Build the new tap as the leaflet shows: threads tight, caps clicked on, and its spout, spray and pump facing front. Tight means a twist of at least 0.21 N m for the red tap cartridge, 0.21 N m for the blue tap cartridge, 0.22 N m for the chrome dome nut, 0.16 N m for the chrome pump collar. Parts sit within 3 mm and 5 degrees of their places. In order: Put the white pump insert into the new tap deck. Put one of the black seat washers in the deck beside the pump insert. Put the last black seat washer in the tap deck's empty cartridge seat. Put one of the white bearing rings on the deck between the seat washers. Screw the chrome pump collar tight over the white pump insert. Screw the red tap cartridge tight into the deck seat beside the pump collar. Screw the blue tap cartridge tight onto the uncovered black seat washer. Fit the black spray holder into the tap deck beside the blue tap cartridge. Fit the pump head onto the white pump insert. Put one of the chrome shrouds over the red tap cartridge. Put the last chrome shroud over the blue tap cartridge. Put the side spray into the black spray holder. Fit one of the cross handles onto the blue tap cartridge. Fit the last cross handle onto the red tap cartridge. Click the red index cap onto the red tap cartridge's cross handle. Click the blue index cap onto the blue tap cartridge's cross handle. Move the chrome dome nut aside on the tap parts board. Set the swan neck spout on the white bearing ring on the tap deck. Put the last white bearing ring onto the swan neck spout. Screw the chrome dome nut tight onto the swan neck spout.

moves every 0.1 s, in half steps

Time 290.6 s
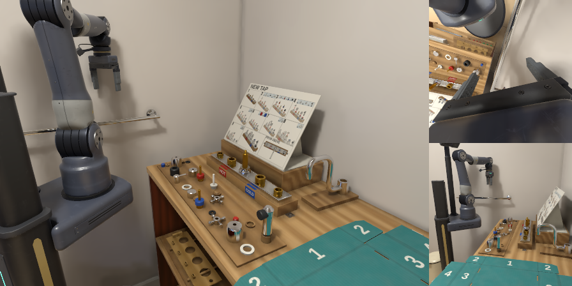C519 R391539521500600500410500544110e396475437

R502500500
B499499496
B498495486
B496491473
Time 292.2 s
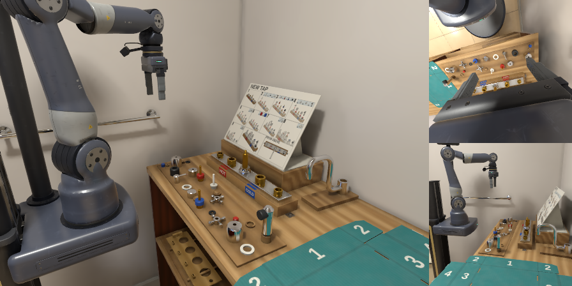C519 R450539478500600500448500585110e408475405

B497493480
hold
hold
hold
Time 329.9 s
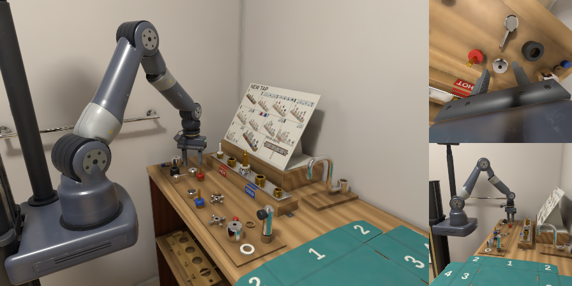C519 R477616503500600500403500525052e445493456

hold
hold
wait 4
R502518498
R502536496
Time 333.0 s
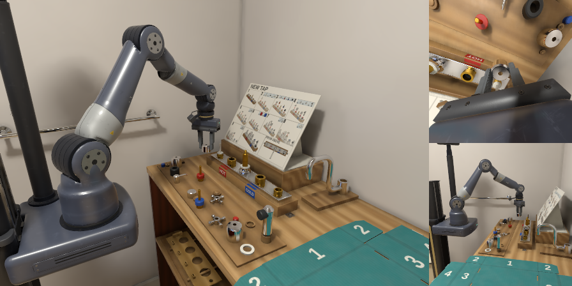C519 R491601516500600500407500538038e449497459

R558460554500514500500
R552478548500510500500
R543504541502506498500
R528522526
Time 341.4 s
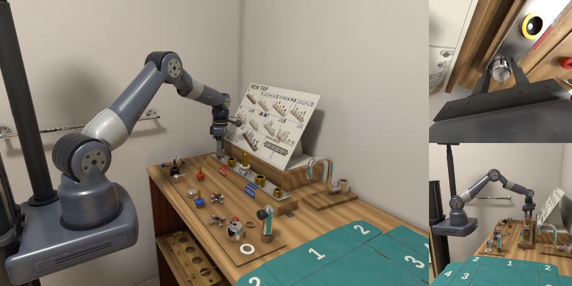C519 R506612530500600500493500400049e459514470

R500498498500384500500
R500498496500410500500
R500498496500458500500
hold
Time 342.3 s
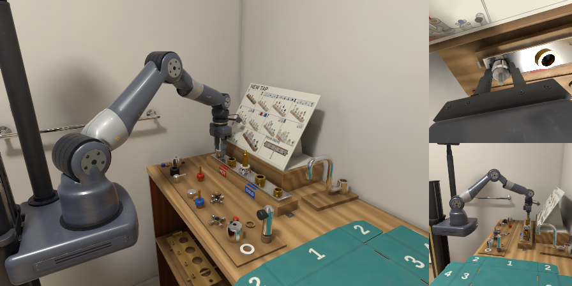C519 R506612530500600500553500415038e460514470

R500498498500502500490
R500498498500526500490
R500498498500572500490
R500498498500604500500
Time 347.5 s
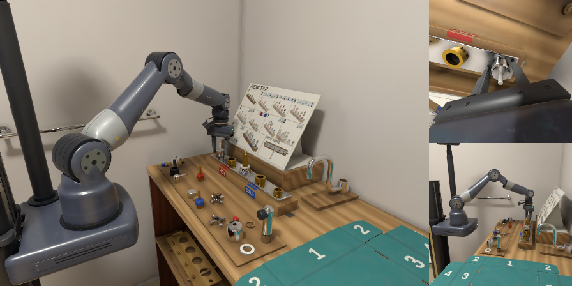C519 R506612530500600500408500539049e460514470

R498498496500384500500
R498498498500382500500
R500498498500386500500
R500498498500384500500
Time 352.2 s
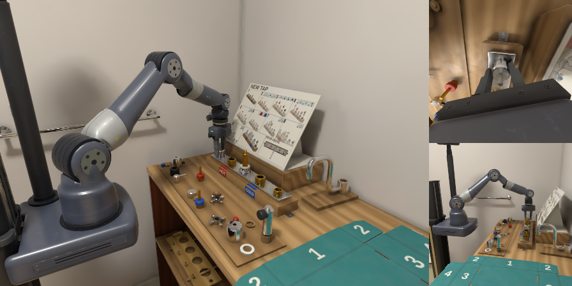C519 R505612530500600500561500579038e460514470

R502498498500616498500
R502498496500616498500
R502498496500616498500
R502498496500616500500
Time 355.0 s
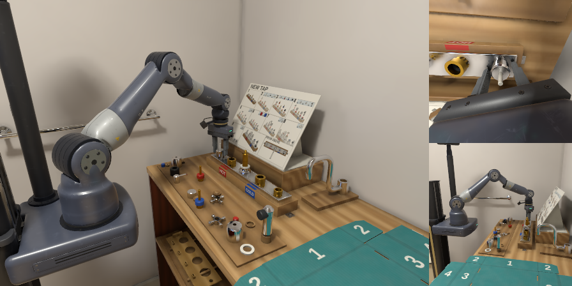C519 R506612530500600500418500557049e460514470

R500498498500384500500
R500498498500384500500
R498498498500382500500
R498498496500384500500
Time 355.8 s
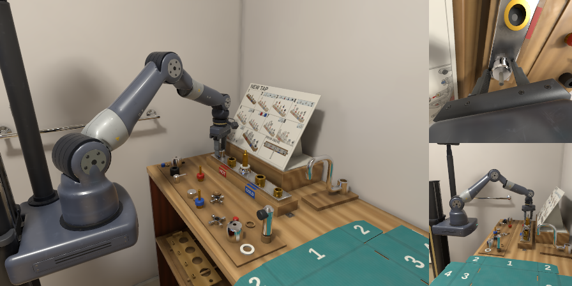C519 R506612530500600500460500408049e460514470

R498498496500384500500
R498498496500384500500
R500498498500392500500
R500498498502432500500
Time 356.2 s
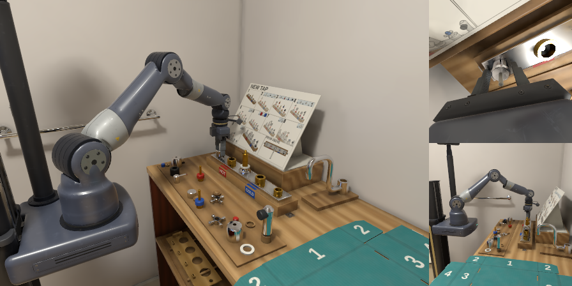C519 R506612530500600500543500410049e460514470

R500498498502476500500
hold
hold
R498498496500500500460
R498498496500500500460
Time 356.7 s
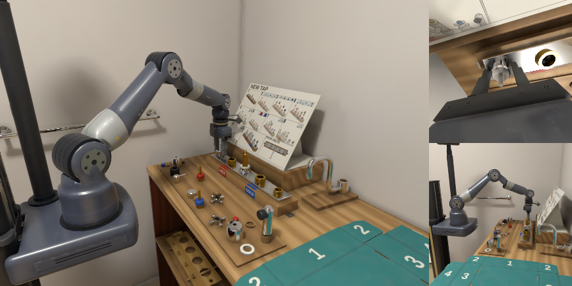C519 R506612530500600500553500415048e460514470

R500498498500500500460
R500498498500500500461
R500498498500508500500
R500498498500548500500
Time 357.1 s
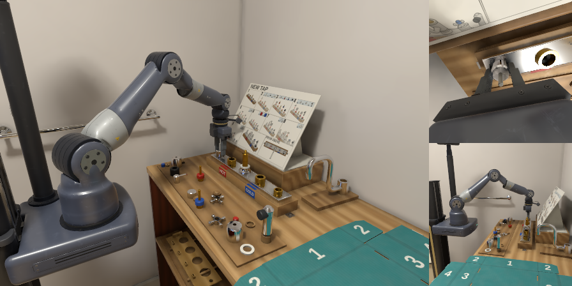C519 R506612530500600500551500414038e460514470

R500498498500592498500
R500498498500608498500
R500498498500612500500
R500498498500614500500
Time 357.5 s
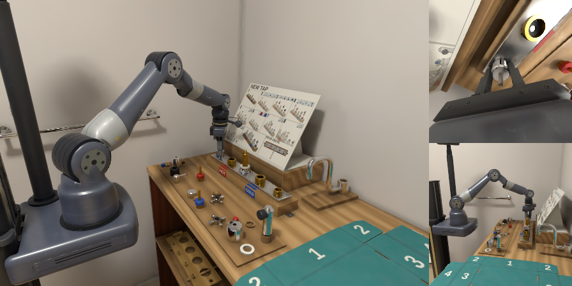C519 R506612530500600500477500403038e460514470

R500498498500614500500
R500498500500614500500
R500498500500614500500
R500498500500614500500
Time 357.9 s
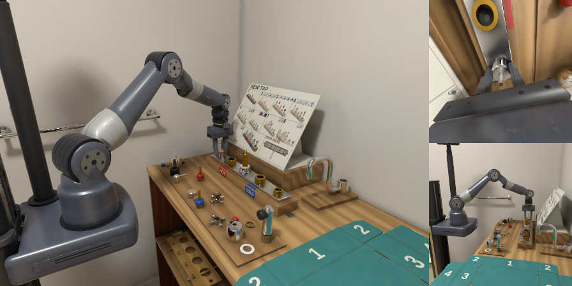C519 R506612530500600500411500455038e460514470

R500498500500612500500
R500498500500614500500
R500498500500612500500
R502498500500612500500
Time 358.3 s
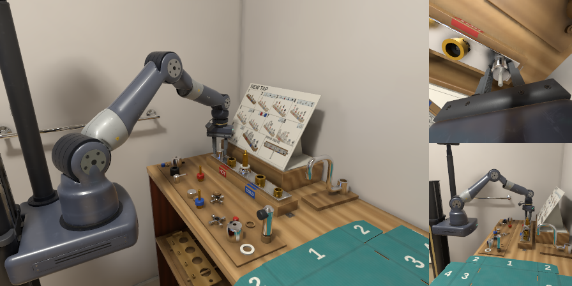C519 R505612530500600500407500537038e459514470

R502498500500616500500
R502498500500614500500
R502498500500614500500
R502498500500614498500
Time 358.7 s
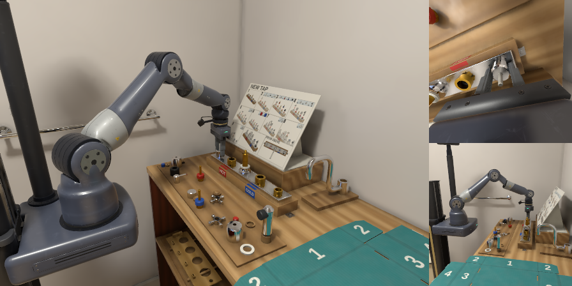C519 R505612530500600500458500591038e460514470

R502498500500614498500
R502498500500614498500
R502498498500614498500
R502498498500612498500
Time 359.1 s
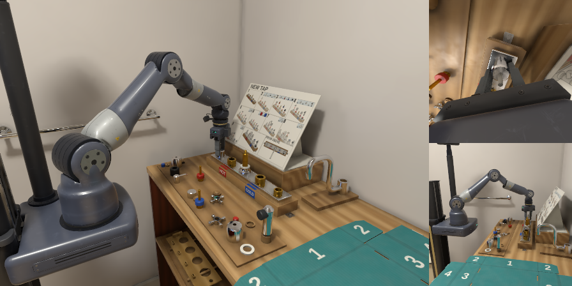C519 R505612530500600500552500585038e460514470

R502498498500612498500
R502498498500614500500
R502498498500612500500
R502498498500594500500
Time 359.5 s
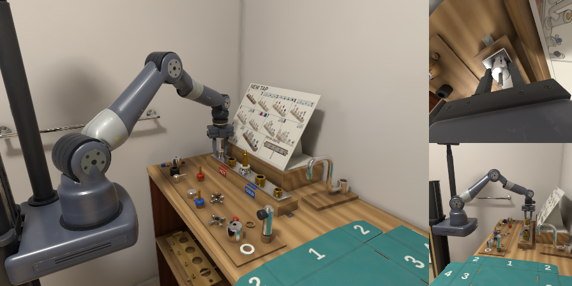C519 R505612530500600500599500516038e460514470

R502498498500570500500
R502498498500550500500
R500498498500536500500
R500498498500522500500
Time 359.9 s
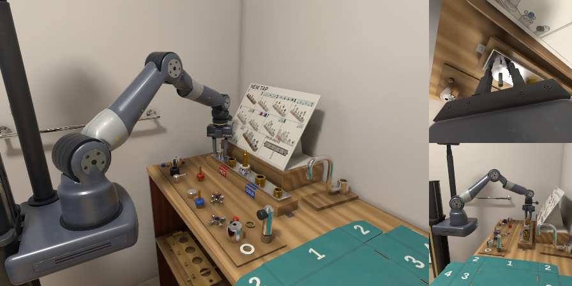C519 R506613530500600500597500477038e460514470

hold
hold
R500498496500506500510
hold
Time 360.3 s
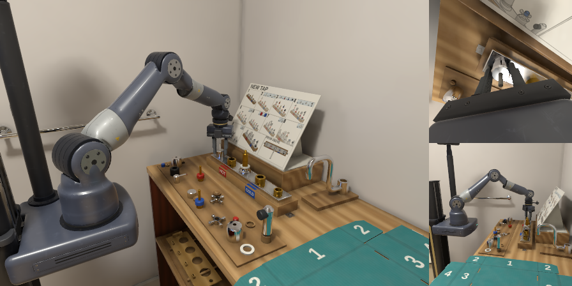C519 R506613530500600500597500474043e460514470

hold
hold
R500494496
R495472492500496500500
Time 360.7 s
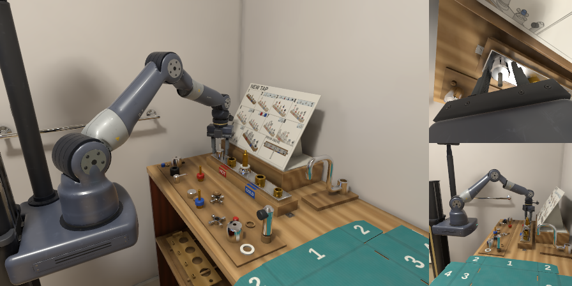C519 R506612530500600500596500472048e460514470

R493450484500486500500
R486448471500462500500
R481460461500440500500
R479474459500430500500
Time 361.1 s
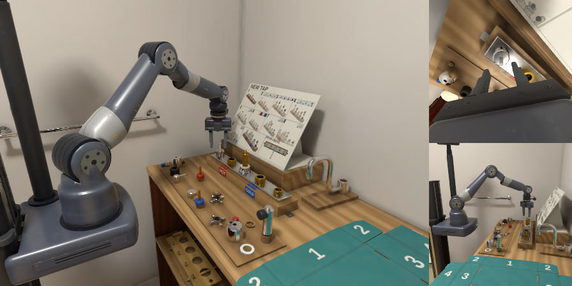C519 R503603525500600500600500499048e456505465

R481480461500428500500
R481486461500428500500
R481490463500430500500
R481492465500428500500
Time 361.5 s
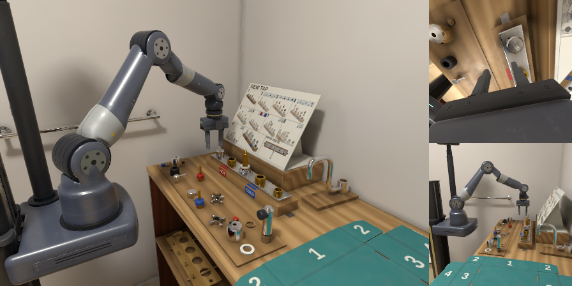C519 R499600518500600500589500546048e452499459

R483494465500428500500
R483494465500428500500
R483496465500428500500
R483498465500428500500
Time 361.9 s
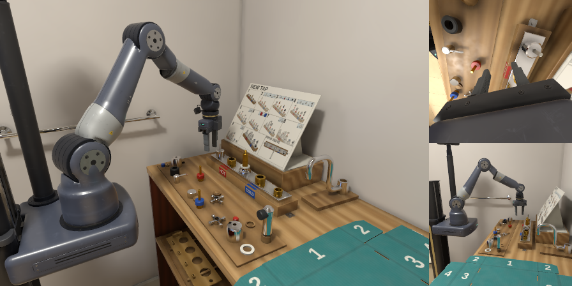C519 R496599510500600501552499586048e449494454

R483498465500428500500
R481498465498428500500
R481498463498428500500
R481502461500428500500
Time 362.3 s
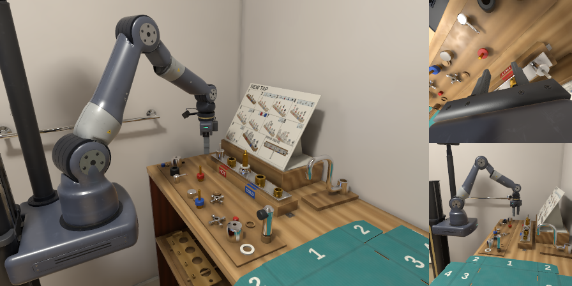C519 R491599502500600500492500600048e446490449

R479506457500430500500
R477514454500436500500
R477522454500444500500
R484528469500466500500
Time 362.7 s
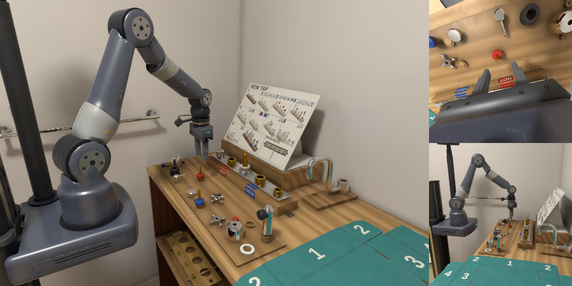C519 R486602493501600501446500584048e444487445

R493532484
R498522494
hold
hold
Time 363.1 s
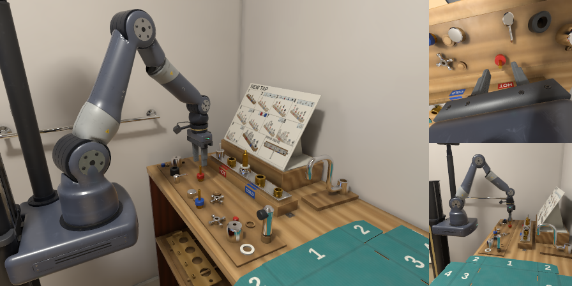C519 R485607491500600500442500581048e445488446

R500526498500500500496
R500554498
R500560498
R500546498
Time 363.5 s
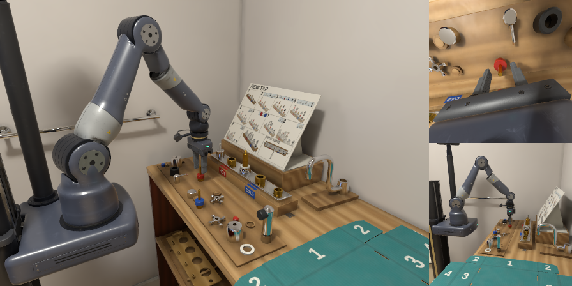C519 R485616491500600500442500581044e449491450

R500534498
R500524498
hold
R500502498
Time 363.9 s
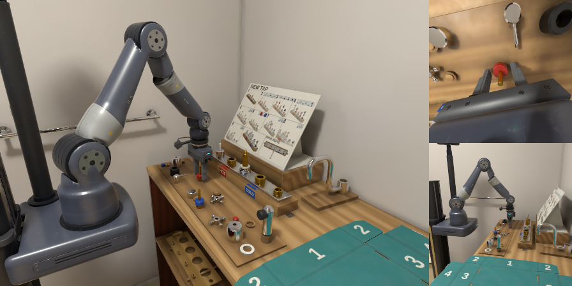C519 R485621491500600500442500581044e452494453

hold
hold
R500498498500500500460
R500498498500500500460
R500498498500500500460
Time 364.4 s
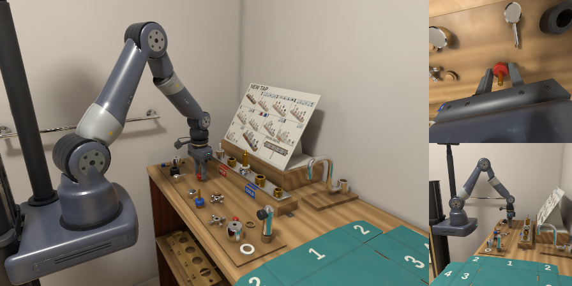C519 R485622491500600500442500581032e452494453

hold
R500494498
R504474502
R512452505
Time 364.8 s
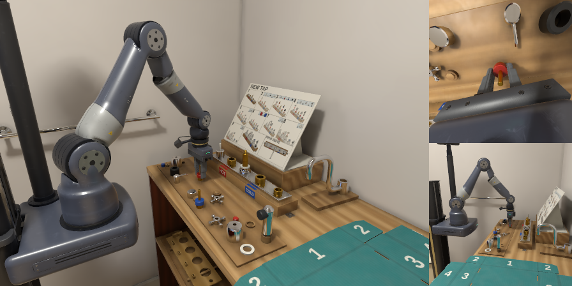C519 R486619491500600500442500581030e451493452

R531438516
R552438528
R567442539
R573452543
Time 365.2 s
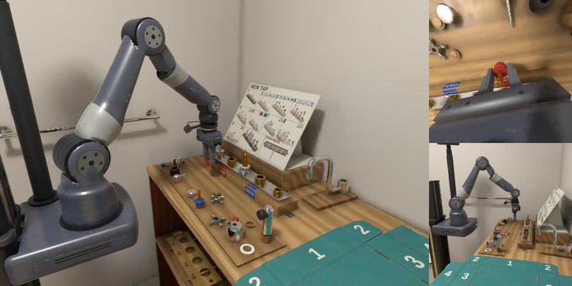C519 R494608496500600500442500581030e451493450

R577460544
R577468542
R569484537
R556500532
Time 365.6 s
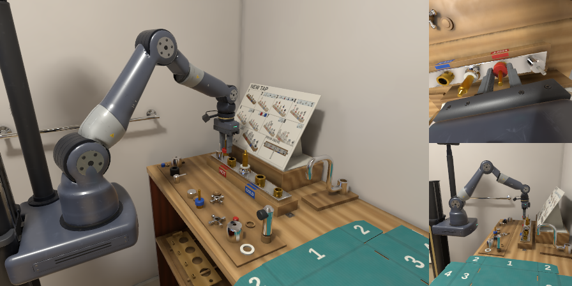C519 R513600506500600500442500581030e459500455

R534516520
R513526507
R502518498
hold
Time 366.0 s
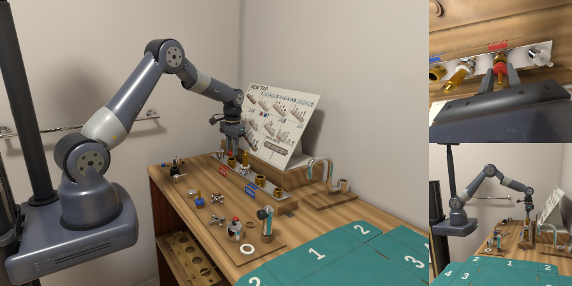C519 R518604509500600500442500581030e463505458

R498498498
hold
hold
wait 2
R500500496
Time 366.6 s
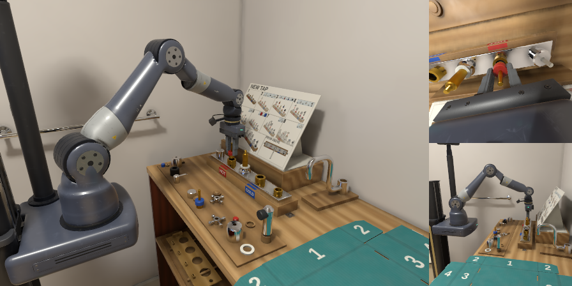C519 R517604509500600500442500581030e463505458

R500504496
R498506498
R498506498
R498506498
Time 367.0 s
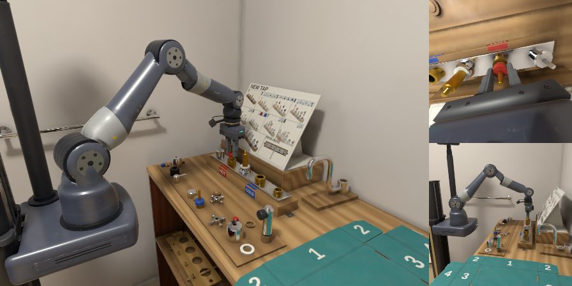C519 R517606509500600500442500581030e463506458

R500506498
R500506498
R500506498
R500506498
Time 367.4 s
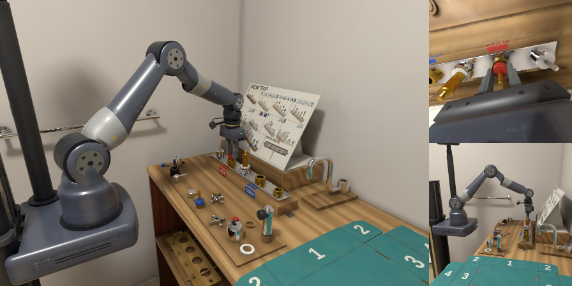C519 R518608509500600500442500581030e464506458

R498504498
hold
hold
R500500498500544500500
R500500498500590500500
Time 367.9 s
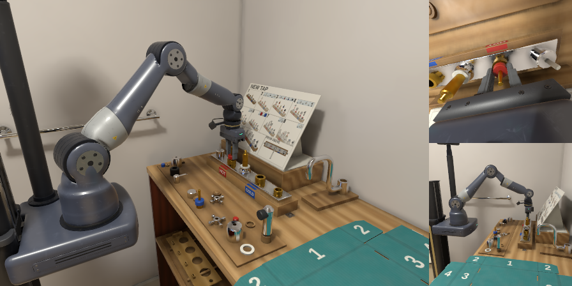C519 R517609509500600500452500588030e464507459

R500500498500606500500
R500500498500606500500
R498500498500606500500
R498500498500606500500
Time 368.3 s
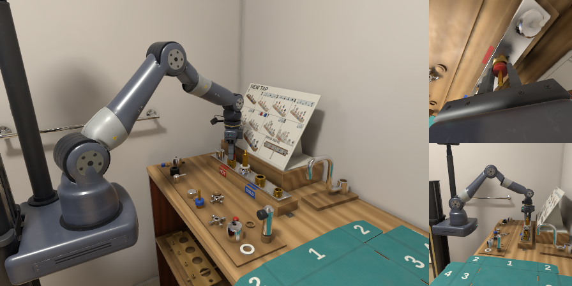C519 R517609509500600500531500595030e464507459

R498500498500608500500
R500500498500606500500
R500500498500606500500
R500500498500606500500
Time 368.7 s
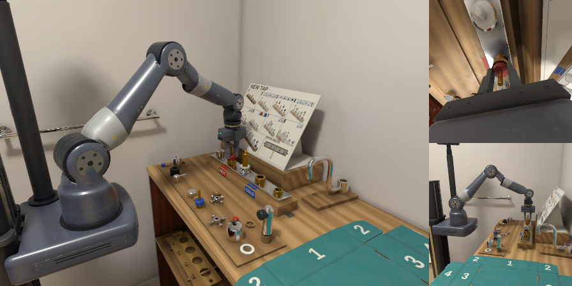C519 R517609509500600500590500544030e464507459

R500500498500608500500
R500500498500608500500
R500500498500606500500
R500502498500600500500
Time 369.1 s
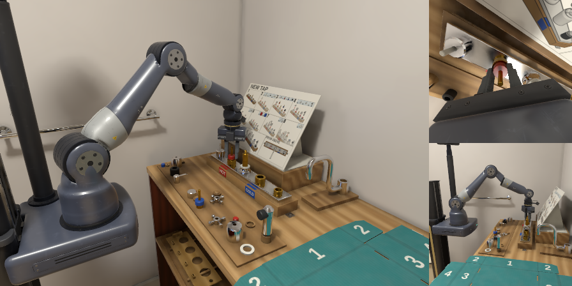C519 R517609509500600500593500464030e464507459

R500500498500560500500
R500500498500522500500
hold
hold
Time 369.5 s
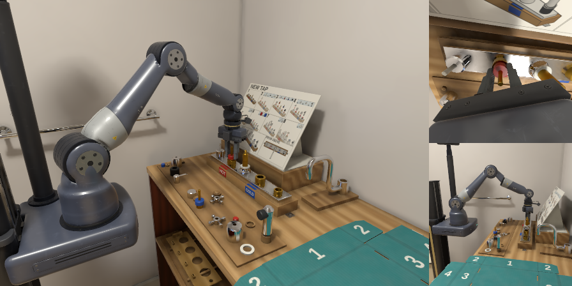C519 R517609509500600500580500440030e464507459

R500502498500500500511
hold
hold
hold
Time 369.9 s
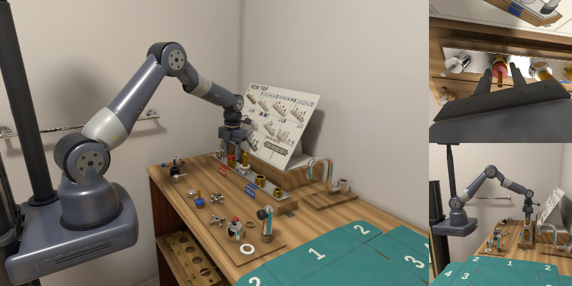C519 R518609509500600500580500440041e464507459

R498496498500490500500
R498498498500450500500
R500498498500408500500
R500498498502388500500
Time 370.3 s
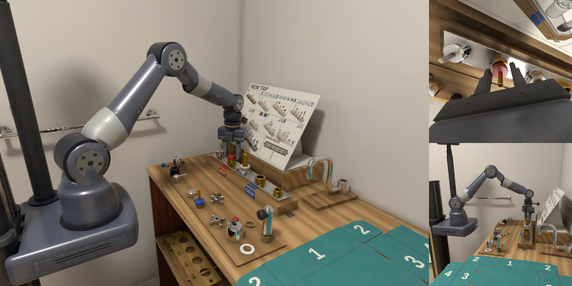C519 R518609509500600500596500473041e464507459

R498498498502384500500
R498498496500382500500
R500498498500384500500
R500498498500384500500
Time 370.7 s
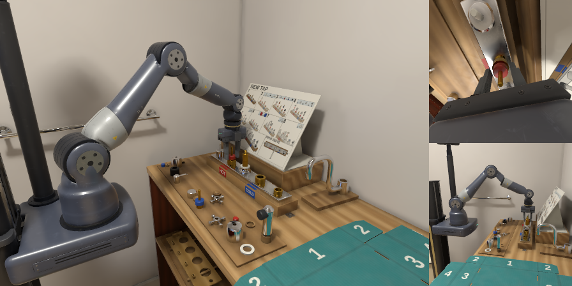C519 R518609509500600500582500558041e464507459

R498498498500384500500
R498498498500382500500
R500498498500384500500
R500498498500382500500
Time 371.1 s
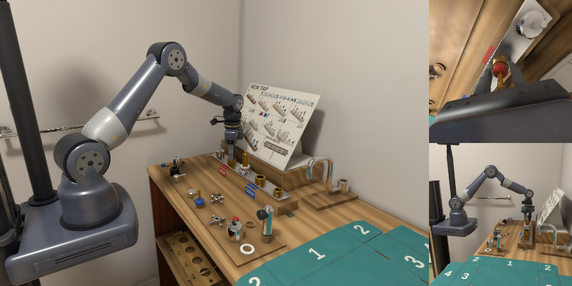C519 R518609509500600500507500600041e464507459

R498498498500384500500
R498498498500384500500
R500498496500386500500
R500498496500386500500
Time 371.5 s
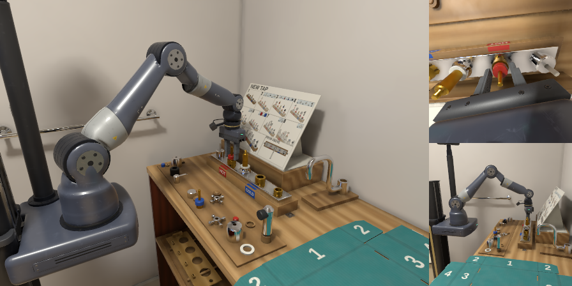C519 R517609509500600500435500576041e464507459

R498498498500384500500
R498498498500382500500
R500498498500384500500
R500498498500382500500
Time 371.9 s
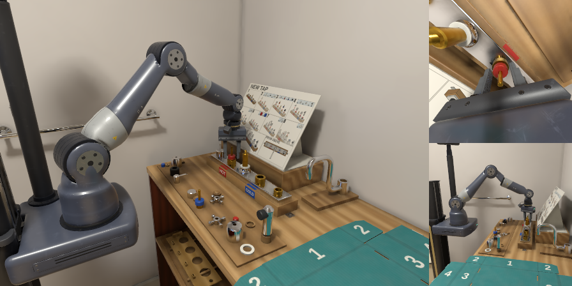C519 R517609509500600500401500487041e464507459

R498500498500384500500
R498498498500382500500
R500498498500382500500
R500498498500384500500
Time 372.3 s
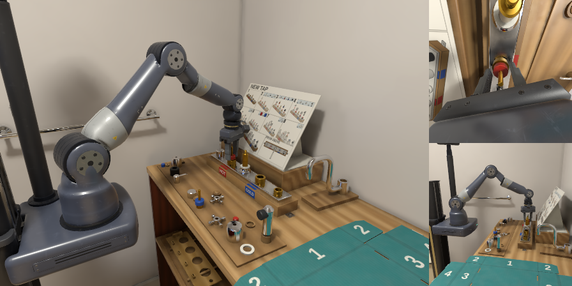C519 R517609509500600500438500421041e464507459

R500498496500384500500
R498498496500382500500
R498498498500394500500
R500498498500434500500
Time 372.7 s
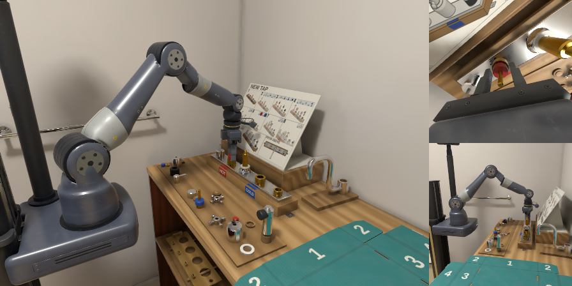C519 R517609509500600500530500405041e464507459

R500498498500476500500
hold
hold
R498498498502500500460
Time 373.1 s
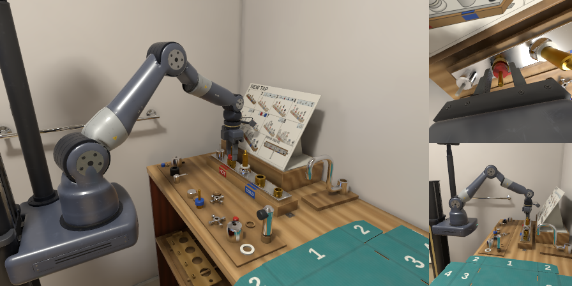C519 R517609509500600500540500408041e464507459

hold
hold
hold
hold
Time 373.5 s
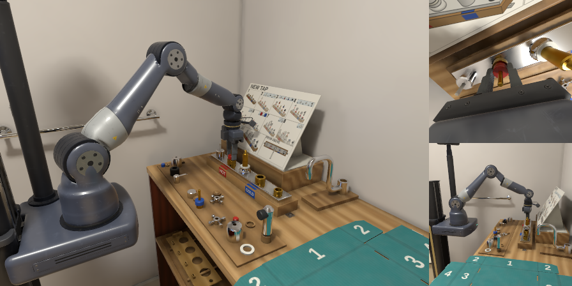C519 R517609509500600500540500408031e464507459

hold
R500498498500508500500
R500498498500550500500
R500498498500594500500
